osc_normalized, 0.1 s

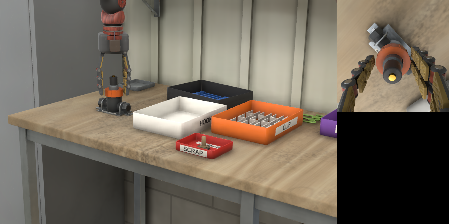R 728 -160 77, -1 1 -100, 61 -79 -1, 66. Camera -793 -1046 505, 87 40 -28, 42 -91 1

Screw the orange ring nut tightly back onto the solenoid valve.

[-0.002, -0.002, 0.001, 0.000, 0.000, 0.332, 0.00]
